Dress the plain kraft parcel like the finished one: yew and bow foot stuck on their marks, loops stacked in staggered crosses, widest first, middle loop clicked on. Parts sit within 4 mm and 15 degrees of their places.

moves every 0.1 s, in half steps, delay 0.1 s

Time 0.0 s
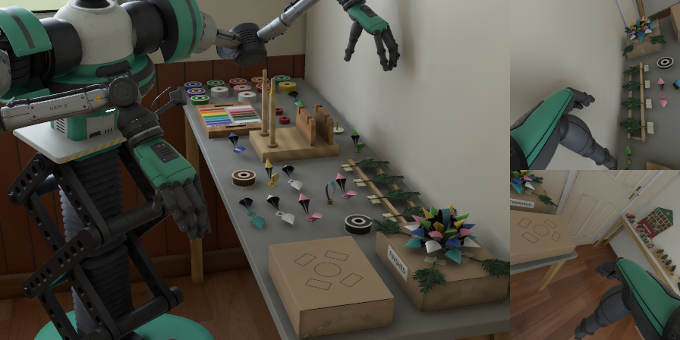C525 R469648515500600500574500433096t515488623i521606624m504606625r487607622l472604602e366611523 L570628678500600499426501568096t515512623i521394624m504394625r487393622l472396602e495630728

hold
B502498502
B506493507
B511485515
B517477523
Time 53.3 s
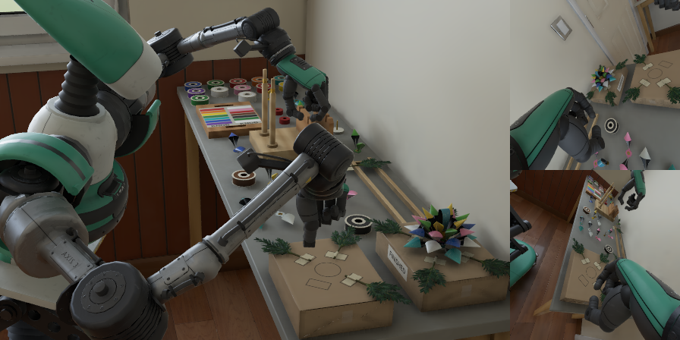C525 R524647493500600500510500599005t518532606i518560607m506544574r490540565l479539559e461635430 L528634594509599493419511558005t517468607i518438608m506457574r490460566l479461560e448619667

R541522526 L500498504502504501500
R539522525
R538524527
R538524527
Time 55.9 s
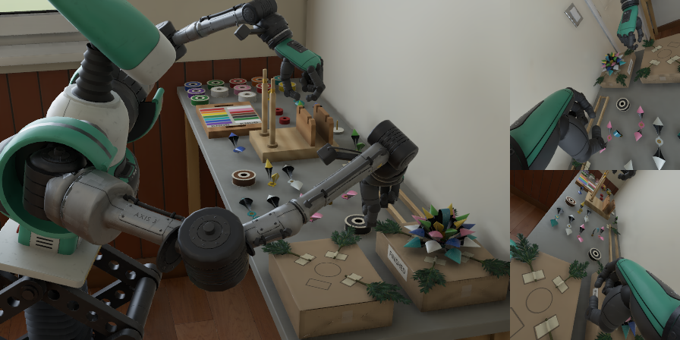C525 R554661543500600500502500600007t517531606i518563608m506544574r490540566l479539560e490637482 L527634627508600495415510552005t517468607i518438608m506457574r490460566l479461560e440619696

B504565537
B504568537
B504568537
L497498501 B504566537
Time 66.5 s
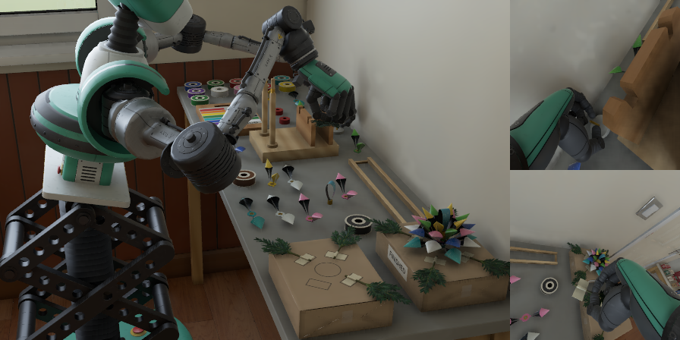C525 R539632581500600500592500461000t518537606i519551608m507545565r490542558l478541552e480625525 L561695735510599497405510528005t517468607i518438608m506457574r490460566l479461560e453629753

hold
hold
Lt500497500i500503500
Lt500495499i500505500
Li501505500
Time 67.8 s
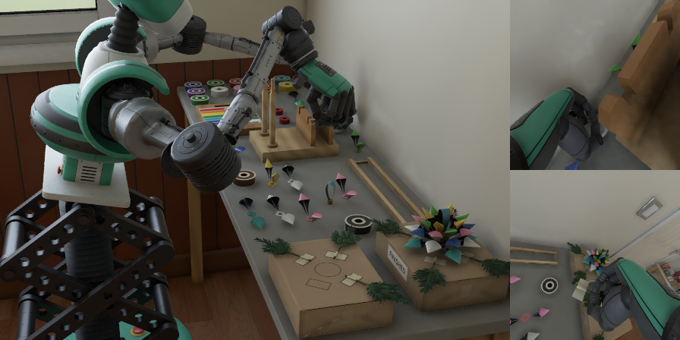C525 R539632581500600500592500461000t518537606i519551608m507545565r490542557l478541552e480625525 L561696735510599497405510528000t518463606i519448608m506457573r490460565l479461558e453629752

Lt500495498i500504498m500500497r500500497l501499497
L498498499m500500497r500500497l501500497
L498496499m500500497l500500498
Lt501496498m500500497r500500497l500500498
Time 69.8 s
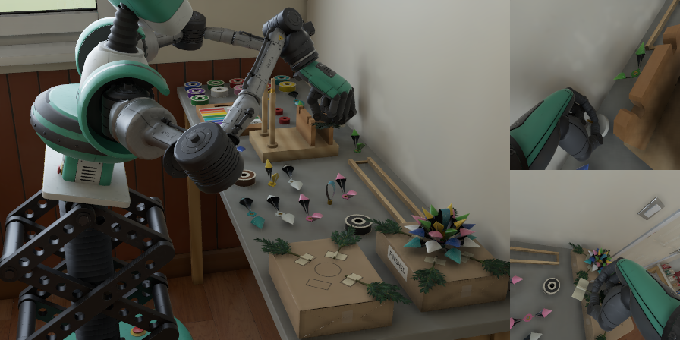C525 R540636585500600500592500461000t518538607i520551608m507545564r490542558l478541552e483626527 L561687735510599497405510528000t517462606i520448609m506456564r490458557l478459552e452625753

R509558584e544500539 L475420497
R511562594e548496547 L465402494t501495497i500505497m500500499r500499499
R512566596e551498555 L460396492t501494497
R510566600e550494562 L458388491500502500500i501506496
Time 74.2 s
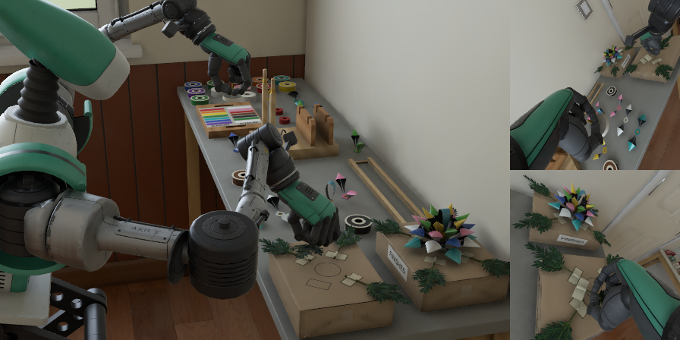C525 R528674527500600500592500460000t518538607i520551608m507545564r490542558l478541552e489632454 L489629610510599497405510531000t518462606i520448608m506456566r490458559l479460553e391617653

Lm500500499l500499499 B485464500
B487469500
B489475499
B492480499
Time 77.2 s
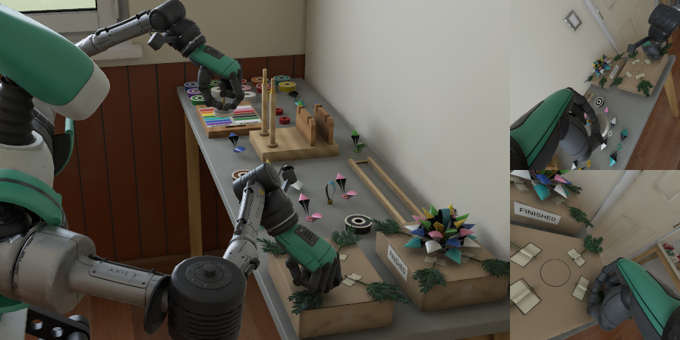C525 R527683508500600500591500459000t518538607i520551608m507545564r490542558l478541552e486636435 L486629592510599497405510531000t518462606i519448608m507456566r490458559l478459553e388617634

Rt500499500i500501500
hold
Rt500498500i500502500
Rt499494500i499508500m500499503r500500502l500500502
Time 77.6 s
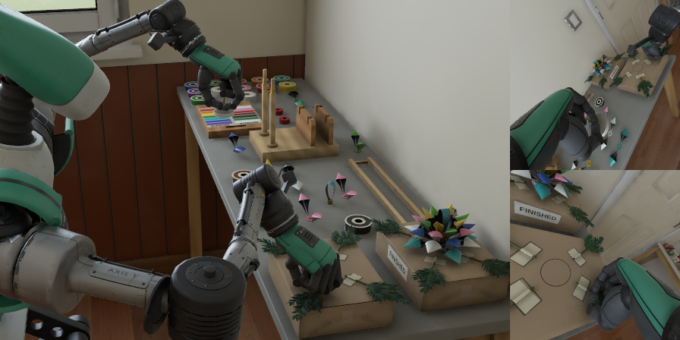C525 R527683508500600500591500459000t518536607i520553608m507545564r490542558l478541552e486636435 L486629592510599497405510531000t518462606i519448608m507456566r490458559l478459553e388617634

Rt500494501i499509500m500500506r500500503l500500503
Rt500497500i499507500m500500506r500500504l500499503
Rm500500506r500498505l500500503
Rl500500502
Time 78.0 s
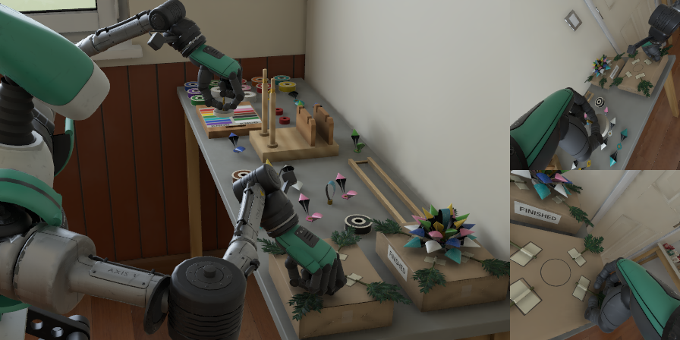C525 R527683508500600500591500459006t518532607i518562608m507544571r490542562l478540556e485636435 L486629592510599497405510531000t518462606i519448608m507456566r490458559l478459553e388617634

Rm500499503r500499503
Rr500500502l500500501
hold
Rl501500501
Lt500497498m500500501l501501501
Rl501499501
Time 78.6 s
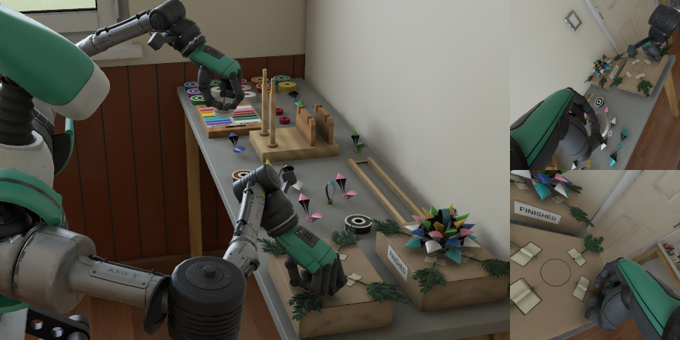C525 R527683508500600500591500459006t518532607i518562608m507543574r490540566l478541558e485636435 L486629592510599497405510531000t518462606i519448608m507456566r490458559l478459554e388617634

R502494505
R505490509
R507490517l500499501
R509494524
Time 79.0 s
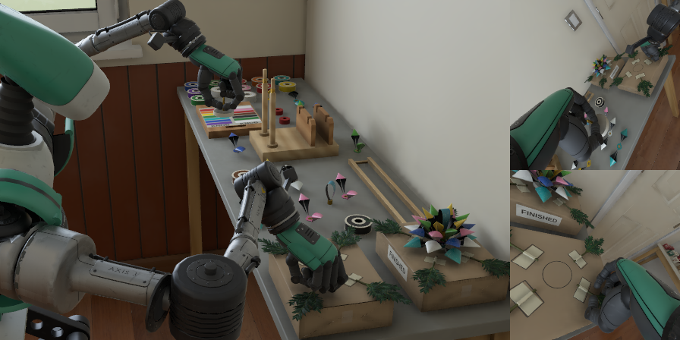C525 R528682510500600500591500458006t518532607i518562608m507543574r490540566l479540559e486636437 L486629592510599497405510531000t518463606i519448608m507456567r490458559l479460554e388617634

R509498524
R507502517 Lt500496498i501503498l500500499
R504506506
R501508503 Li501504498m500500499r500500499
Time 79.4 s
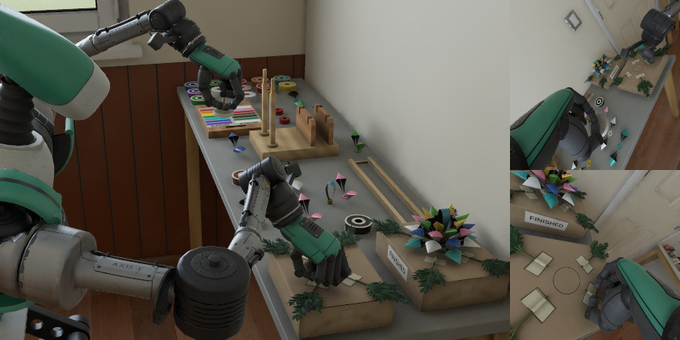C525 R530682514500600500591500459006t518532607i518562608m507543574r490540566l478539559e487636441 L486629592510599497405510531000t517462606i519448608m507456567r490458559l479460554e388617634

R500508500 Ll500499500
R500506500
R498506499
R498506499i499500500
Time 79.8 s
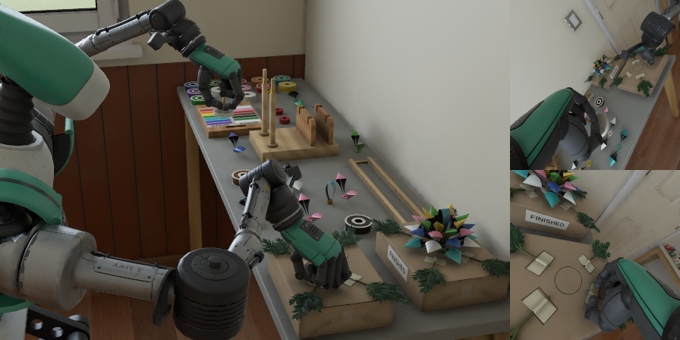C525 R530683514500600500591500458005t518532606i518562608m507543574r490540566l478539559e487637441 L486629592510599497405511531000t517462606i519448608m507456566r490458559l478459553e388617634

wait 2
Rt499500500
hold
Rt499501500
hold
R498502499i499501501 L502502496
R497484496e501486498 L517512479
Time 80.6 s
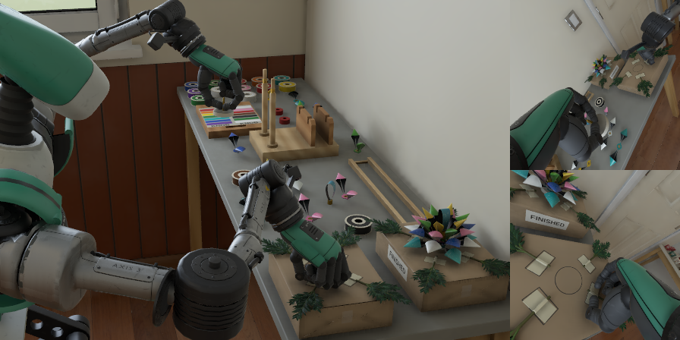C525 R530683514500600500591500459004t517533606i518561607m507543574r490540566l478539559e487637441 L486629592510599497405511531000t517462606i519448608m507456566r490458559l478459553e389617634

R497464492e502478492 L533526458
R495442469t501500500e497472470 L548538436
R488436441i500499500 L557548423l500500499
R484428417 L563552415t501495498m500500499r500500499
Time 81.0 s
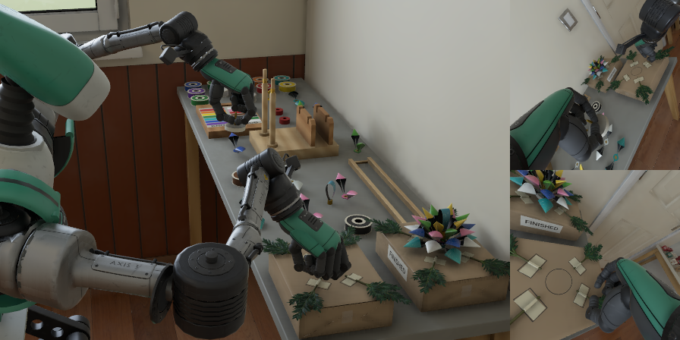C525 R528673508500600500591500458005t518533606i518562608m507543574r490540566l478539559e486632435 L495637580509600497405510531000t517462606i519448608m507456566r490458559l478459553e398613633

R479432404 L564556411i501505497m500499498r499499498l500500499
R479432399 L567556410499498497500t501494497i501506497l500499499e587470471
R480432398 L567556410t501493497e592470460
R480432398 L567556410m500500499l501500499e597476451
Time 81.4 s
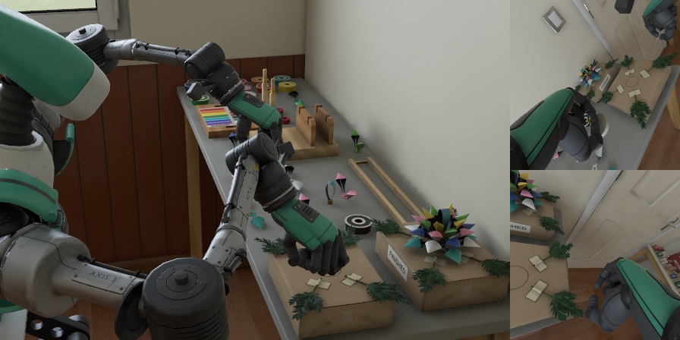C525 R524659487500600500591500459005t518533606i518561608m507543574r490540566l478539559e478627417 L509649562509600498405510530000t517462606i520448609m507455564r489457557l478458552e417606627

R478432397 L565556409r500500499e597488444
R480432398 L565556409i501507496e595500439
R479434399 L567558410498500499500e593506431
R481436405 L566556412e583512429
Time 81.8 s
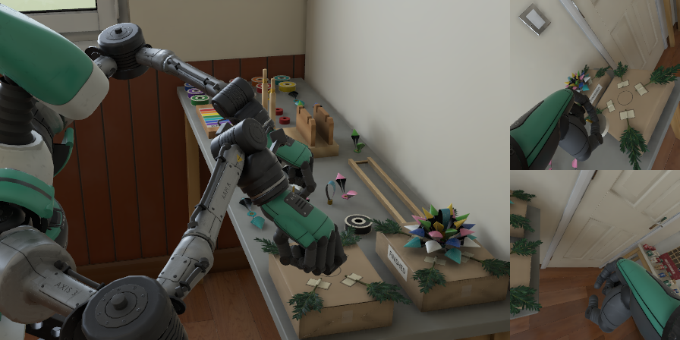C525 R520645466500600500591500459005t518533606i518561608m507543574r490540566l478539559e466623401 L522661544509600498405509530000t517462606i521448609m507455563r490457556l478459551e437605614

R481442414 L563556415e577520426
R485452429 L554556428499498497500e564522431
R487464447 L542552445
R493480472 L523544471
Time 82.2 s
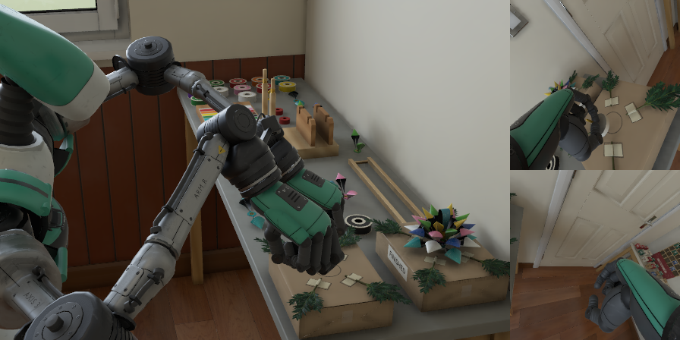C525 R517636452500600500591500459005t518533606i518561608m507543574r490540566l478539559e457622394 L533671530509600498405509530000t517462606i522448609m507455563r490457556l478459551e449608603

R497494492 L509536491
R500498500 L504520502
hold
hold
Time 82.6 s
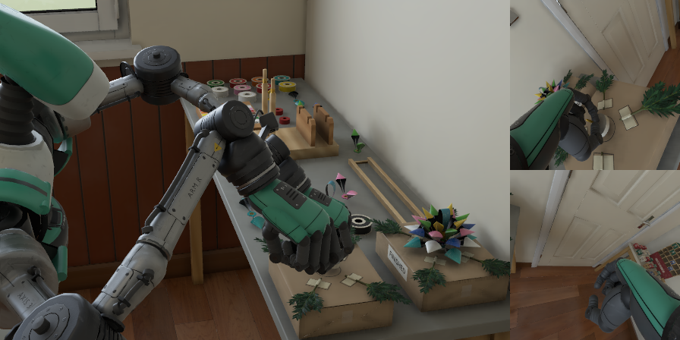C525 R516634449500600500591500458005t518533606i518561608m507543574r490540566l478539559e455621392 L535678528510599497405510530000t517462606i522448609m507455563r490457556l478459551e452612599

hold
L497502501
L497506501
L497510501
L498510499t502494496
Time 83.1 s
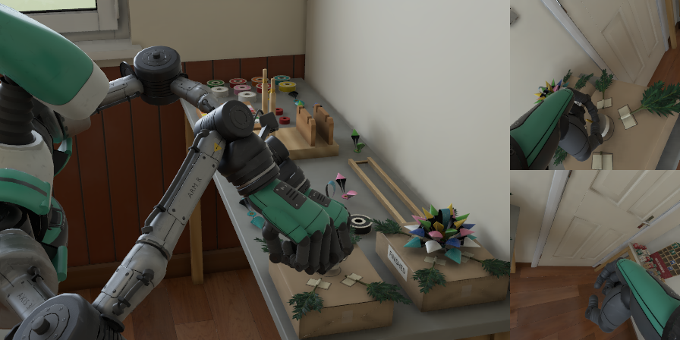C525 R516634449500600500591500458005t518533606i518561608m507543574r490540566l478539559e455621392 L535678528510599497405510530000t517462606i522448609m507455563r490457556l478459551e452613599

L498508499
L500506500
L500506500
hold
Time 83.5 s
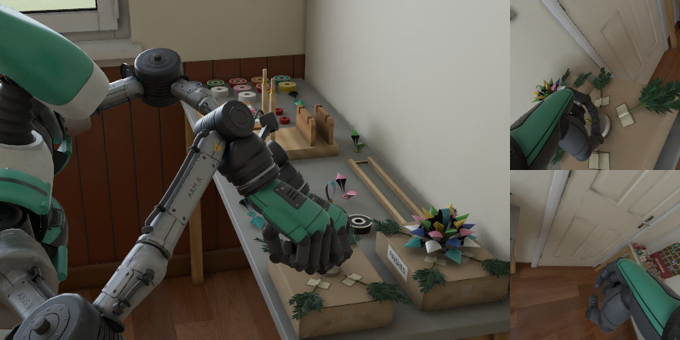C525 R516634449500600500591500458005t518533606i518561608m507543574r490540566l478539559e455621392 L535680528510599497405510530000t518462606i522448609m507455563r490457556l478459551e453613599

L500502500
hold
hold
hold
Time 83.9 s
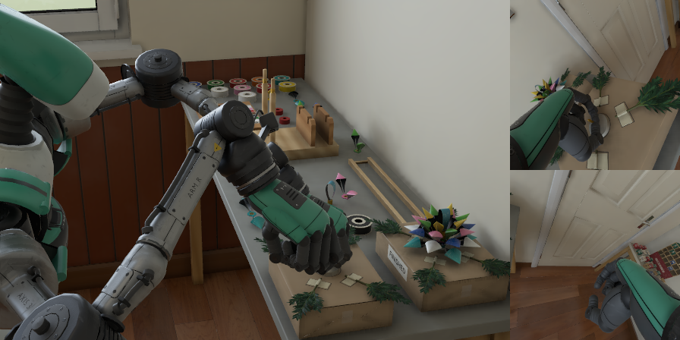C525 R516634449500600500591500458005t518533606i518561608m507543574r490540566l478539559e455621392 L534681527510599497405510530000t518462606i522449608m507455563r490457556l478459551e453614599

L501502503
L501506503
L501510503
L501512503
Lt502493498i499506496
hold
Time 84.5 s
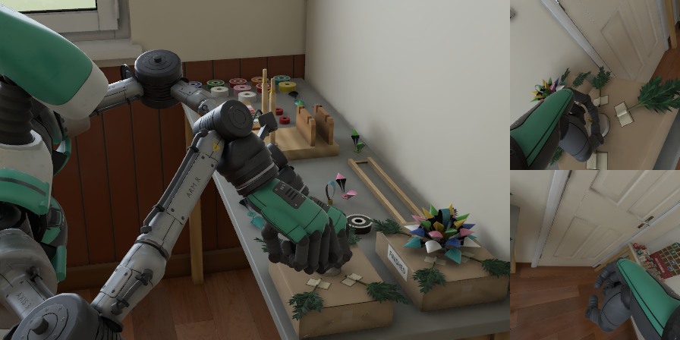C525 R516634449500600500591500458005t518533606i518561608m507543574r490540566l478539559e455621392 L534681527511599497405511530000t518463605i521449608m507455563r490457556l478459551e453614599

L501510503
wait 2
L501502503
L501504503t501495498i500504498
L501504503t500498499i500502499
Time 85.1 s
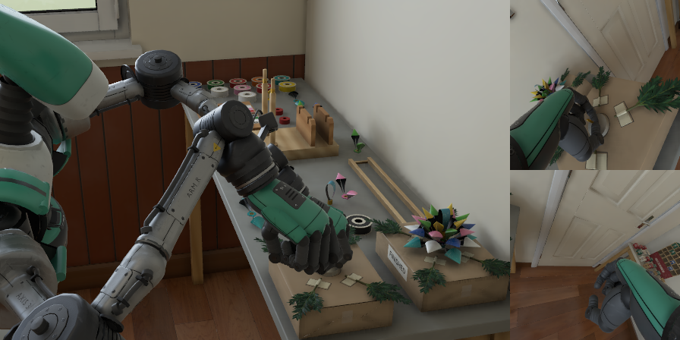C525 R516634449500600500591500458005t518533606i518561608m507543574r490540566l478539559e455621392 L534681527510599497405511530000t519463606i520448608m507455563r490457556l478459551e453614599

L499502502t500501500i500499500
L499500502t500502500
L501498503t500503500i500498500
L499496502t500503500i500498500
L500494500t500505501i500492500m500500502r500501501l500501501
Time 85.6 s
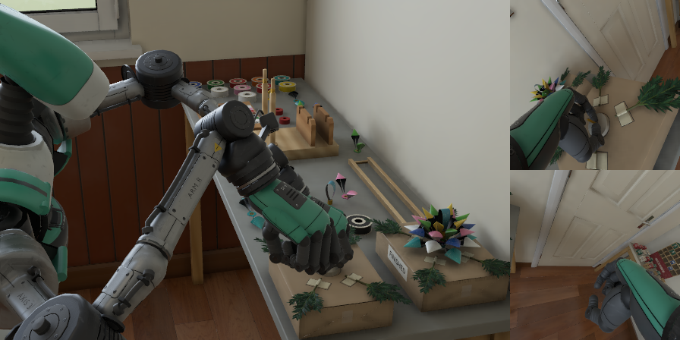C525 R517634449500600500591500458005t518533606i518561608m507543574r490540566l478539559e455621392 L535681528510599497405510530000t519465606i520446608m507455563r490457556l478459551e453614599

L498496499t499504500i499492500m500501505r500503503l501502503
Lt499501500m500500506r500502506l500502505
Lt499499500i499498500m500500506
Lm500500506r500500503l500500502
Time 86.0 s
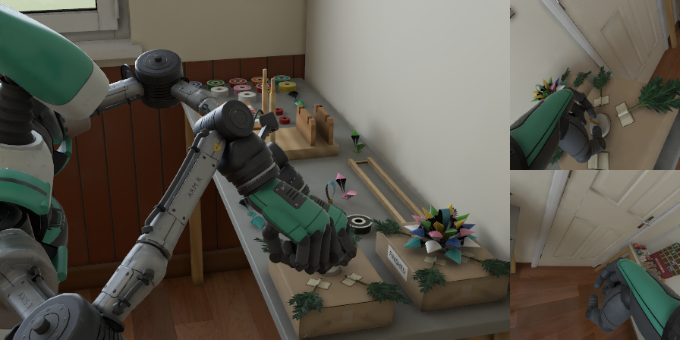C525 R516634449500600500591500458005t518533606i518561608m507543574r490540566l478539559e455621392 L534681528510599497405510530007t518469606i519438608m507456569r490460561l478461555e453614599

L500496500r500500502l501500502
L500486500r500500502
L499470502r500500502l501500502
L496454509r500500502l500500502
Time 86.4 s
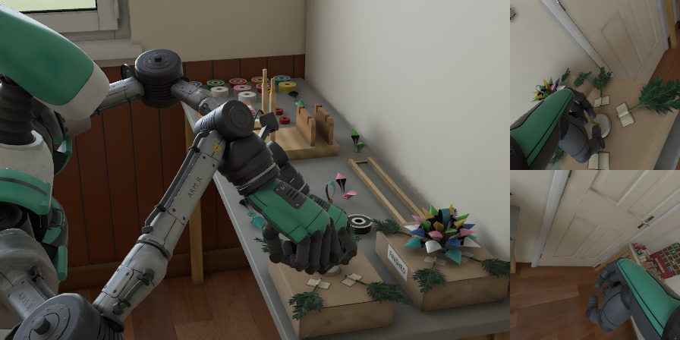C525 R516634449500600500591500458005t518533606i518561608m507543574r490540566l478539559e455621392 L535679528510599497405510530006t518468606i518438608m507456573r490460564l479461558e452613599

L489448523t500503500i499497500r500500502
L475464557499498502500t500507501i499493499e463480545
L461490590501496503500m499501501e444486566
L454510611501494503500t499504500e433502576
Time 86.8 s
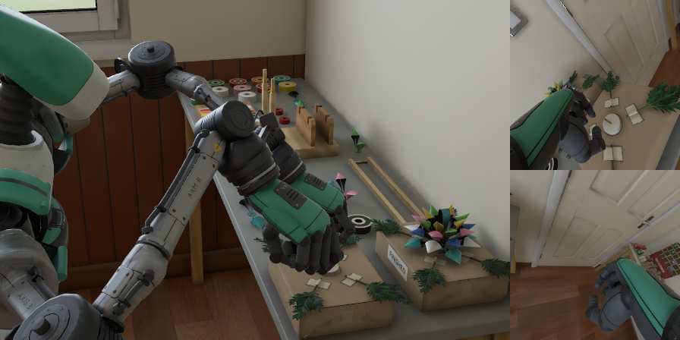C525 R516634449500600500591500458005t518533606i518561608m507543574r490540566l478539559e455621392 L531671536510600497405510528013t518473607i518433608m507456574r490460566l478461559e445609608

L452518615501494503500e426512576
L452520615500494504500t500500499e423514568
L451522612502496505500e420516561
L453518613502496505500
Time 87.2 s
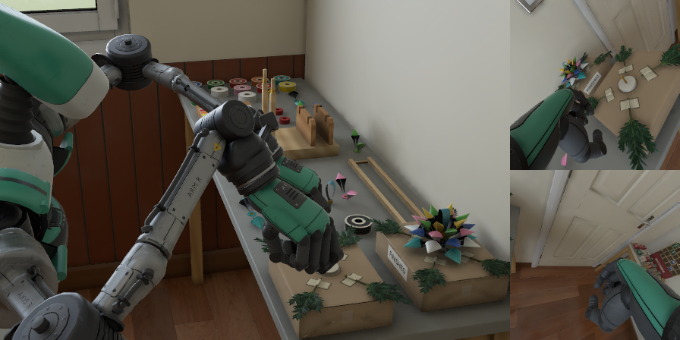C525 R516634449500600500591500458005t518533606i518561608m507543574r490540566l478539559e455621392 L521674559508600498403508524015t517475606i517431607m506457575r490460566l478461559e428612623

L452522615502494505500
L452520615
L450522614501494503500
L451522612502494505500e416522527
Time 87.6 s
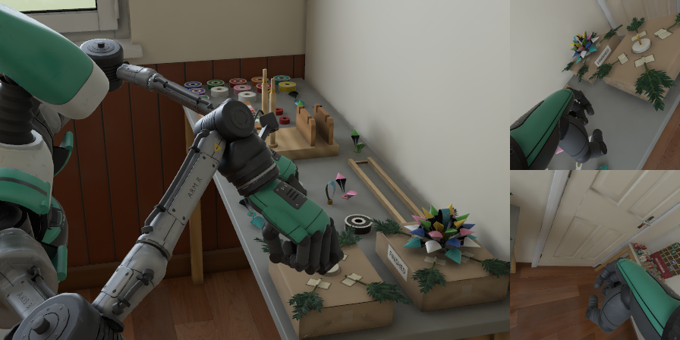C525 R516634449500600500591500458005t518533606i518561608m507543574r490540566l478539559e455621392 L511679583506600498403506521015t517474606i517431607m506457575r490460566l478461559e409618632

L454522606502494505500e425518518
L462524593
L468526576501498503500
L480532546501498503500
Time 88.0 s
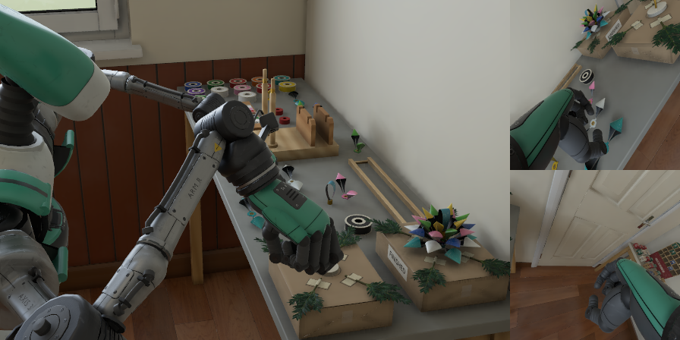C525 R516634449500600500591500458005t518533606i518561608m507543574r490540566l478539559e455622393 L502684604504600499402504518015t517474606i517431607m506457575r490460566l478461559e396623635

L492530516
L499520502
hold
hold
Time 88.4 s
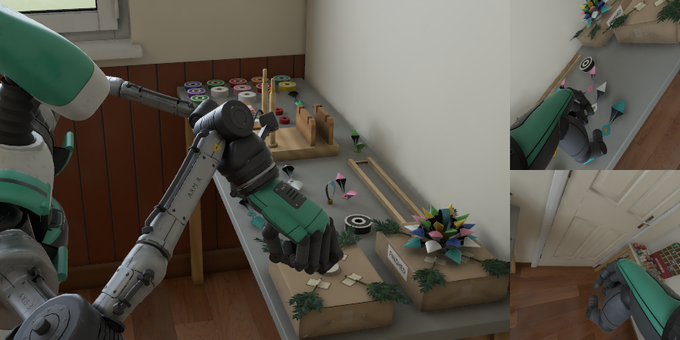C525 R517634449500600500591500458005t518533606i518561608m507543574r490540566l478539559e455622393 L500689608503600499402503517015t517474606i517431607m506457575r490460566l478461559e395624635

hold
L496514503500498500500
L494530504500496500500
L494536504500496500500
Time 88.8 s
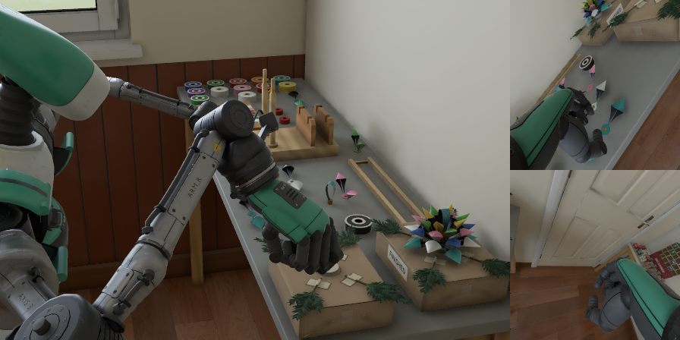C525 R516634449500600500591500458005t518533606i518561608m507543574r490540566l478539559e455622393 L499692608503600499401503516015t517474606i517431607m506457575r490460566l478461559e395625635

L497532501
L498526499
L500522500
L500516500
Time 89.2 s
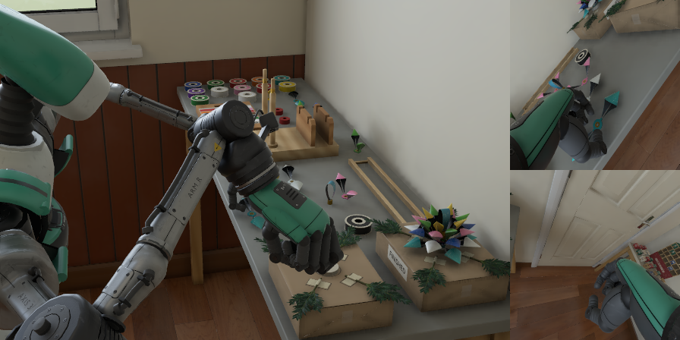C525 R516634449500600500591500458005t518533606i518561608m507543574r490540566l478539559e455622393 L499698608503600500401503515015t517474606i517431607m506457575r490460566l478461559e396626635

L500510500
L500504500
hold
hold
Lt500498501i500502501
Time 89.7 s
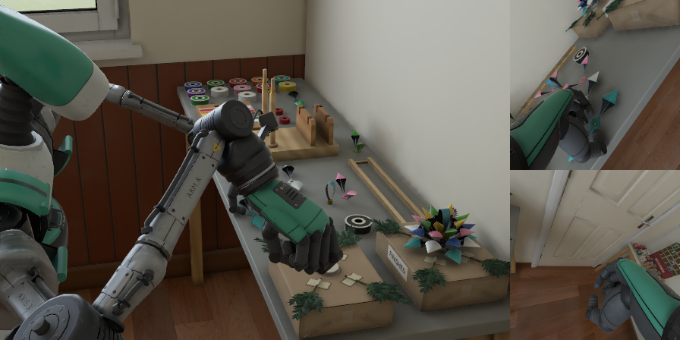C525 R516634449500600500591500458005t518533606i518561608m507543574r490540566l478539559e455622393 L499699608503600500401503515015t517474606i517431607m506457575r490460566l478461559e396626635

Lt500496501i500504501
Li500505500
Lt500497500i500505500
Li501505500
Lt501498500i501505500
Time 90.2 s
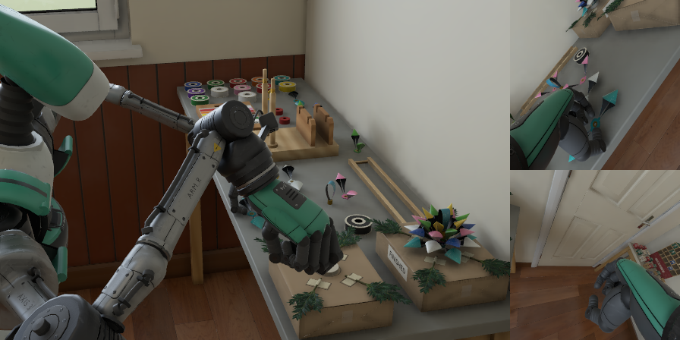C525 R516634449500600500591500458005t518533606i518561608m507543574r490540566l478539559e455622393 L499699608503600500401503515009t517471606i518436608m506457574r490460566l478461559e396626635

Lt501498500i501505500
Lt500500501i499500500
L497504501t500499499i500502499m500499499r500500499l501500499
Lt500497498i500503498m501500497r500500497l501500497
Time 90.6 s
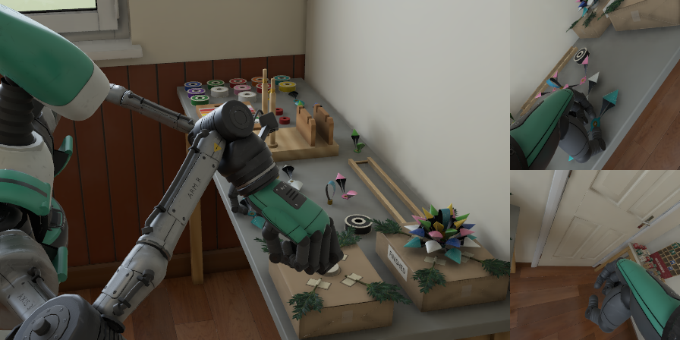C525 R516634449500600500591500458005t518533606i518561608m507543574r490540566l478539559e455622393 L499699608504600500401504515007t517470606i518439608m506457574r490460566l478461559e396626635

hold
Li501505498m500500497r500500497l501500497
Lm500500497r500500497
Lt500498499m500500497l500499498
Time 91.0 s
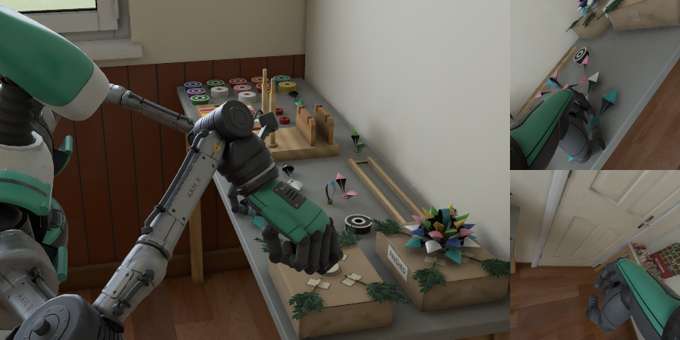C525 R516634449500600500591500458005t518533606i518561608m507543574r490540566l478539559e455622393 L499699608504600500401504515007t517469606i518438608m506457571r490460562l479461556e396626635

Lm500500497r500500497l500499498
L498500499
L498484499m500500497r500499498l500499498
L501464494
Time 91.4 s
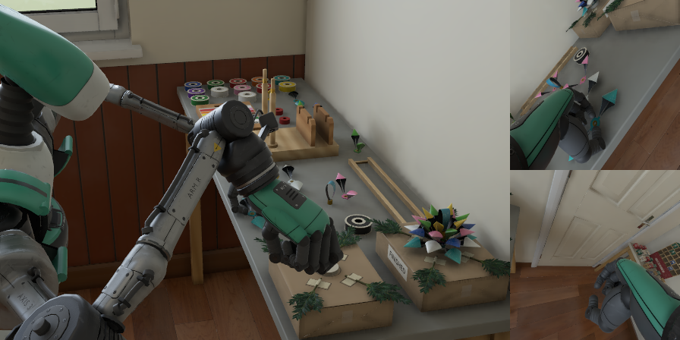C525 R516634449500600500591500458005t518533606i518561608m507543574r490540566l478539559e455622393 L499699608503600500401503515007t518469606i518438608m506457567r490460559l479460554e396626635

L515446469
L526444441m500499499r500499499e536476495
L536446415500502500500e558468490
L542450403e569464486
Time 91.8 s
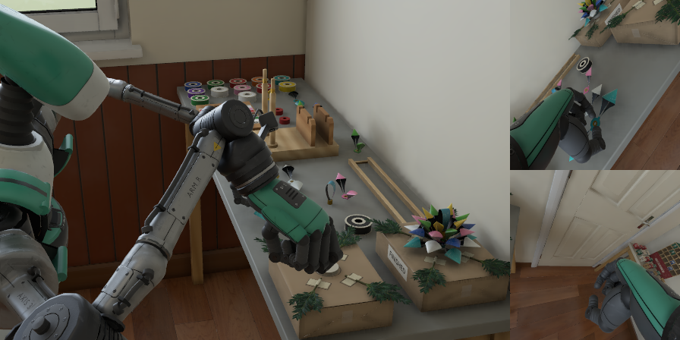C525 R516634449500600500591500458005t518533606i518561608m507543574r490540566l478539559e455621392 L501690602503600499401503515007t518469607i518438608m506456565r490459558l478459552e399624635

L544458394500502500500e582466477
L546462394500504500500e582468472
L547462392e583466464
L543468392e585470456
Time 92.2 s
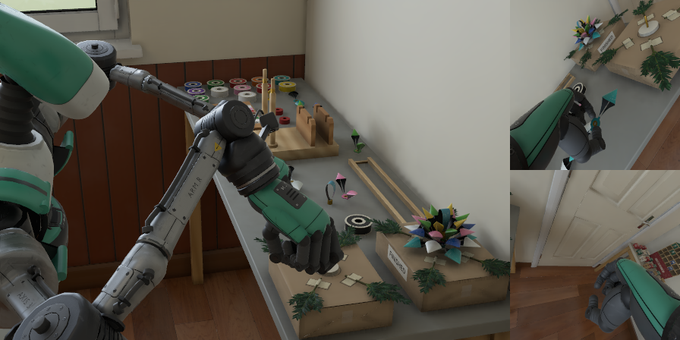C525 R517634449500600500591500458005t518533606i518561608m507543574r490540566l478539559e455621392 L511680581503600500401503517007t518469607i518438608m506456565r490458558l478459552e415616630

L544464393498502499500e581472450
L544468393e580478443
L545466391498504499500e577476435
L545466391e575476427
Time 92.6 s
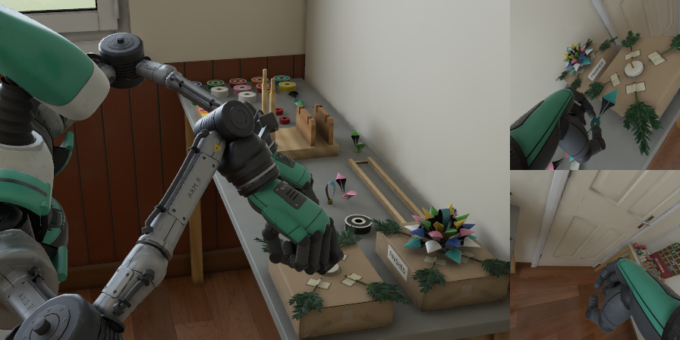C525 R516634449500600500591500458005t518533606i518561608m507543574r490540566l478539559e455621392 L522673556503600499402503519007t518469607i518438608m506456565r490458558l478459552e436609616

L542468394
L542468398501502498500
L538478412
L529494430498502499500e539500441
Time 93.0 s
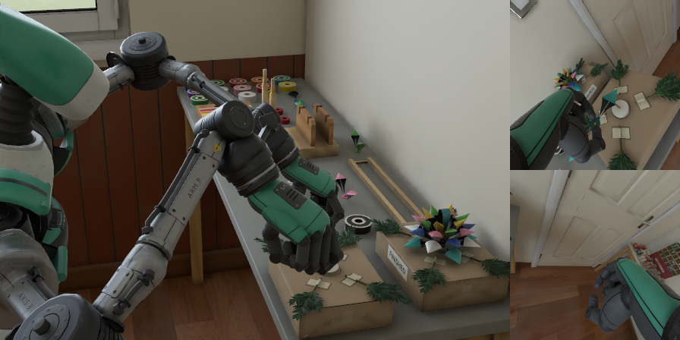C525 R517634449500600500591500458005t518533606i518561608m507543574r490540566l478539559e455621392 L531666534503600500402503521007t518469607i518438608m506456565r490458558l478459552e450606600

L514514460e521500466
L504524486e508504488
L500518500e503506499
Le501506503
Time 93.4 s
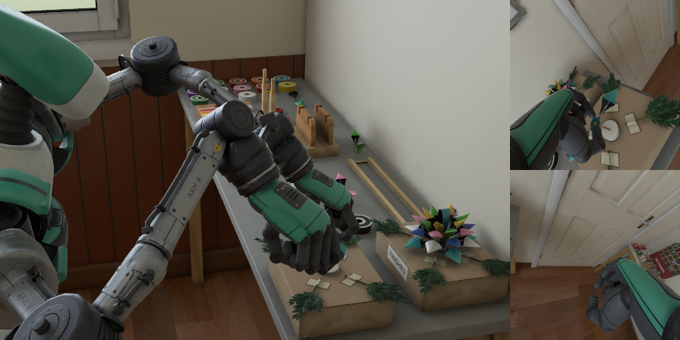C525 R516634449500600500591500458005t518533606i518561608m507543574r490540566l478539559e455621392 L534669527503600499402503521007t518469607i518438608m506456565r490458558l478459552e452607596

hold
hold
L495508497
L489520495
